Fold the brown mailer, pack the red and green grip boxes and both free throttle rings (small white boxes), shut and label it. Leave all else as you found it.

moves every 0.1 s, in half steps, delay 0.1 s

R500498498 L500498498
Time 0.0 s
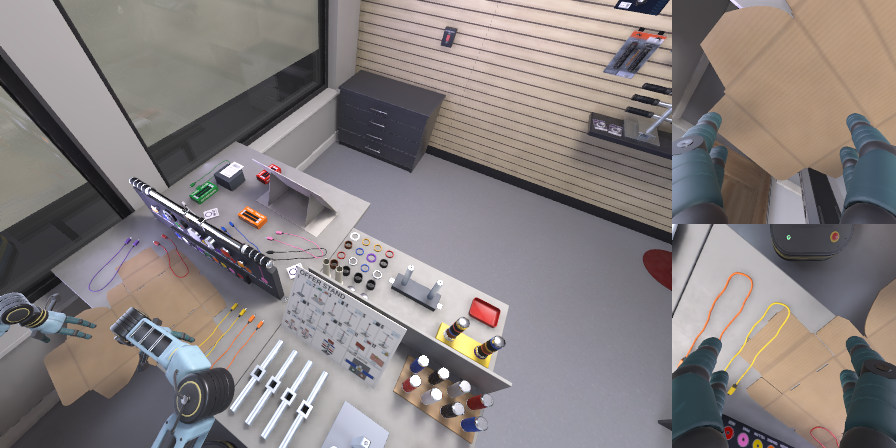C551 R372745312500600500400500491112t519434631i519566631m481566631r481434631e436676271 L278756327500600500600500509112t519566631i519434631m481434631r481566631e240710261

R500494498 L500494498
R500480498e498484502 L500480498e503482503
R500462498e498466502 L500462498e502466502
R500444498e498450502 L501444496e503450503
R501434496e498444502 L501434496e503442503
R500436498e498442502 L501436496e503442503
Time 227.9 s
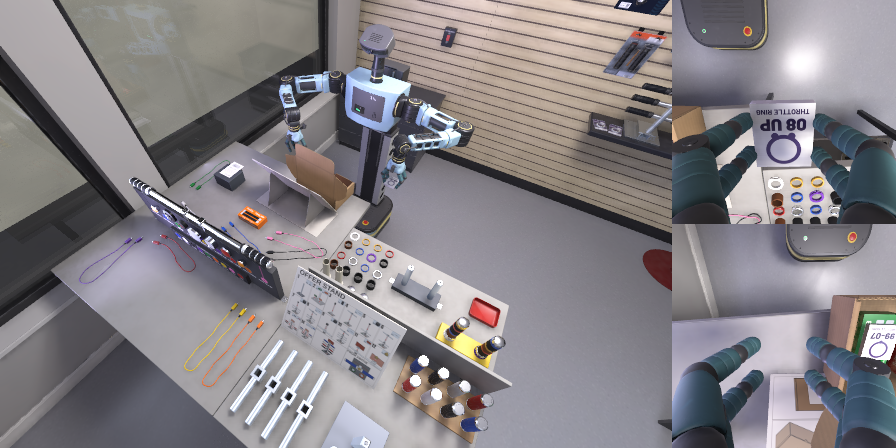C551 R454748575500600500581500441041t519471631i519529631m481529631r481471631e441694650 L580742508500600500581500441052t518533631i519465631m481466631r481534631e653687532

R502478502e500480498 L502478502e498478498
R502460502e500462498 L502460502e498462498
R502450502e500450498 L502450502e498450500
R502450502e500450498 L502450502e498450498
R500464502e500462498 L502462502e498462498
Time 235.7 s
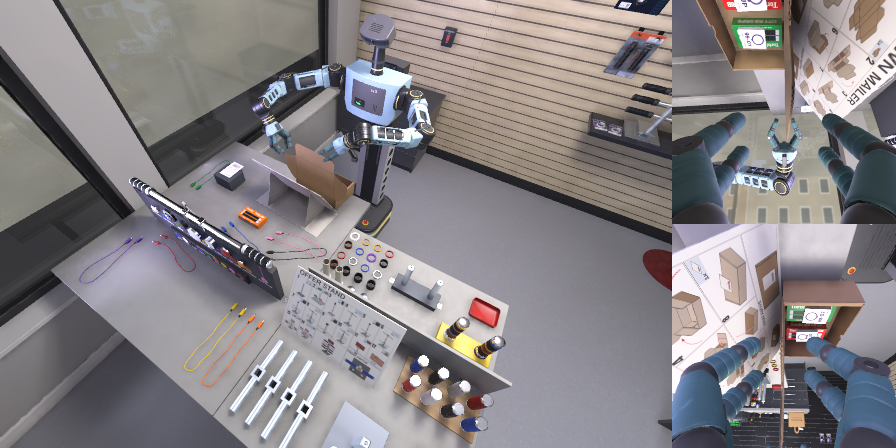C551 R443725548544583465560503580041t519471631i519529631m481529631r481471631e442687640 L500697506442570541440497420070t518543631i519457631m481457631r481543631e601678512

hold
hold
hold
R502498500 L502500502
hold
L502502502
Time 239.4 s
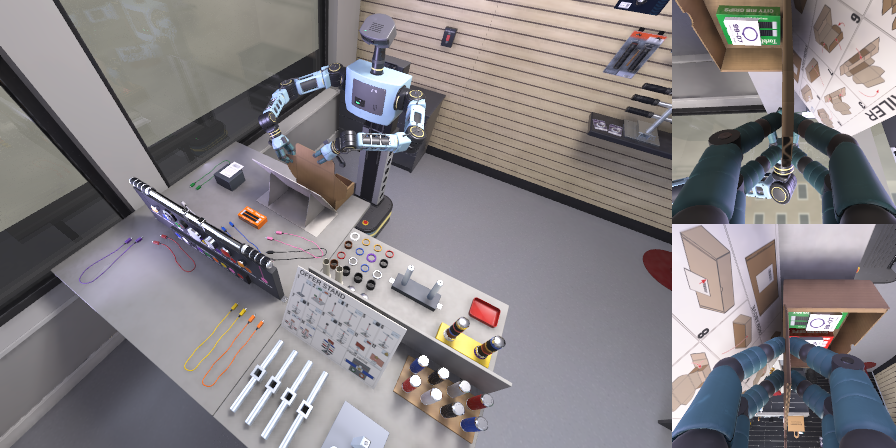C551 R449739542544583466559502581000t519496630i519509631m481508631r481495631e444693635 L488711514443571541441498420001t518509632i519492632m481491631r481509631e593683513

L503500503497500503500t500490496i500512494m500509495r500490495
L512502513478500518500t500484493i500523488m500519489r500480489
L521506525456500534500t500480490i500530482m500527482r500473482e577506492
L529510535439500544500m500526483
L532516540430500551500i500529482m500525484
L532522540428502552500
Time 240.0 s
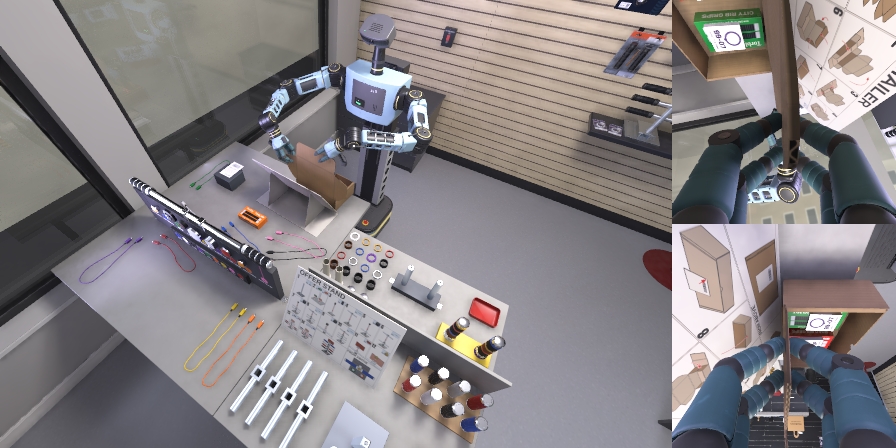C551 R449739542544583466559502581000t519496630i519509631m481508631r481495631e444693635 L490712516433569527443475422000t518506630i519493631m481494630r481507631e602684512

Rt500517491m500473483r500526483 L531528537427502554500m500523486
L529534535427504554500
L526538532429504554500
L524542530429504554500
L521544527429504554500
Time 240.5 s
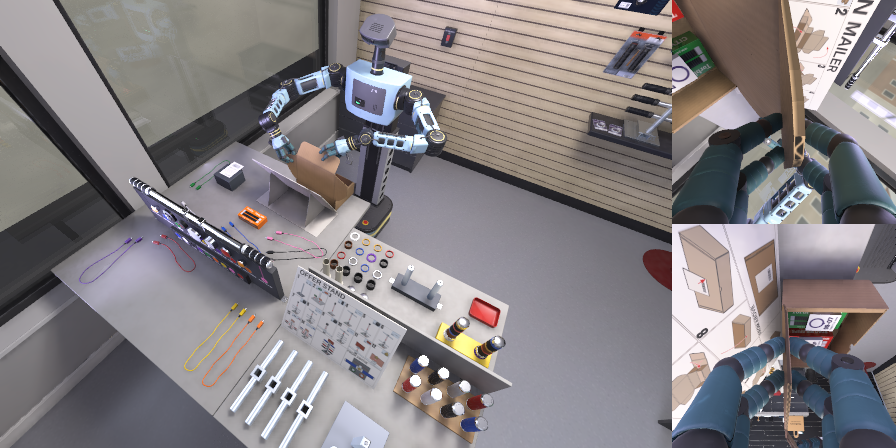C551 R449739542544583466559502581000t519496631i519509631m481508631r481495631e444693635 L494716522411546497462423448000t518506630i519494631m481495630r481508631e619690515

L517544524427502556500
L512544519427502556500
L509544516427500556500
L508546510428500552500
L511544504447496536500i500530481m500521487
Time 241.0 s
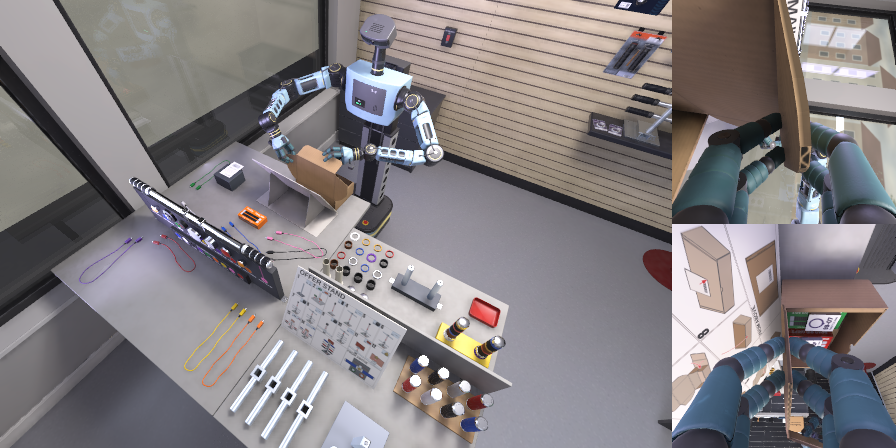C551 R449739542544583466559502581000t519496631i519509631m481509631r481496631e444693635 L496722525401504487497400493000t519506630i519493631m481496630r481509631e627719530

L513540499
L509526498487496505500
L505512497m500520487r500470481
hold
hold
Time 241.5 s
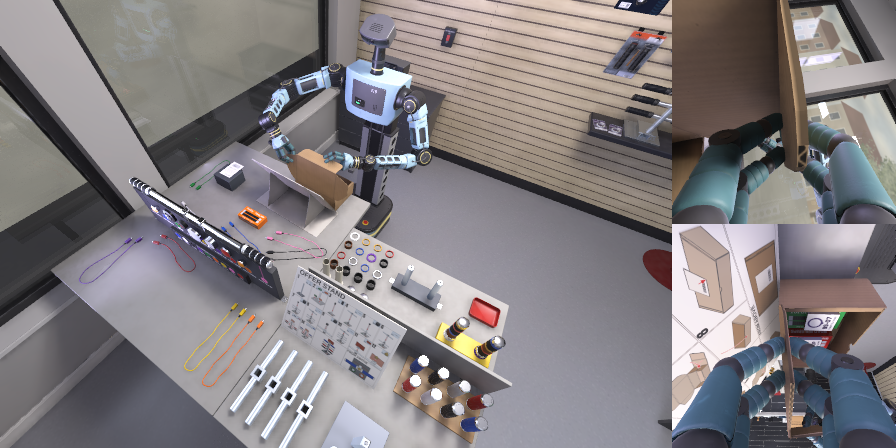C551 R449739542544583466559502581000t519496631i519509631m481509631r481496630e444693635 L497727526402485486513402516000t519507631i519494631m481496630r481509631e624739555

Rm500472482r500524484
hold
L504498501
hold
hold
hold
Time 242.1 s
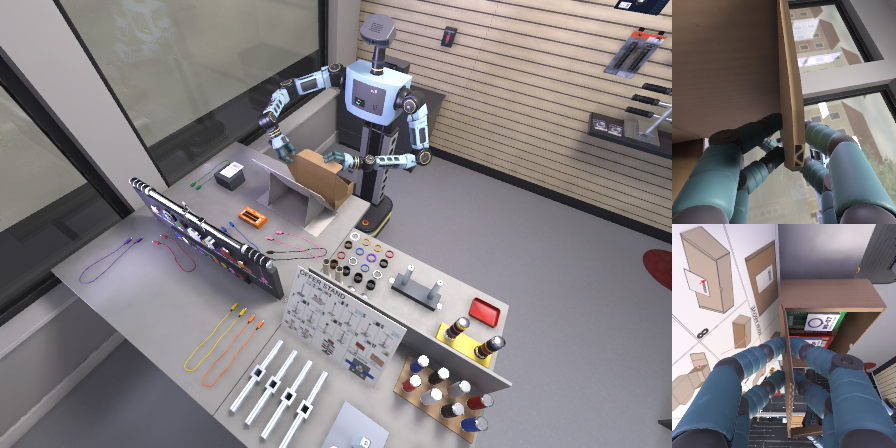C551 R449739542544583466559502581000t519496631i519509631m481509631r481496630e444693635 L497727526402485486513402517000t519506631i519494631m481496630r481509631e624739555

Lt500482490m500520488
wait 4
Lt500490496i500516492m500510495r500484492
Lt500499500i500499500m500499500r500500501
Lt500502500i500498500m500498500r500502500
Lt500504500i500496500m500496500r500504500
Lt500510499i500490499m500489500r500509498
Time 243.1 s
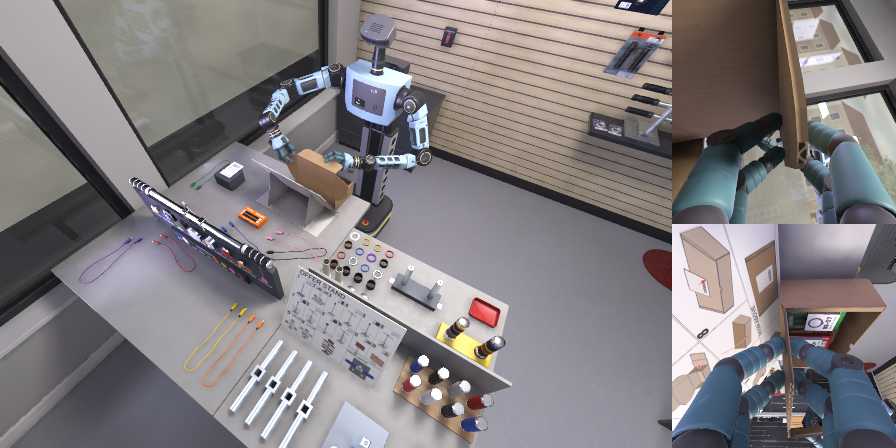C551 R449739542544583466559502581000t519496631i519509631m481509631r481496630e444693635 L497727526402485486513402516001t519509631i519491631m481494630r481512633e625739554

Lt500522499i500480500m500479501r500520498
Lt500524498m500481501r500520497
L502498502t500513500r500515497
Rt500517491i500473483m500471481r500524485 Lt500502500m500493500r500508497
Lt500496501
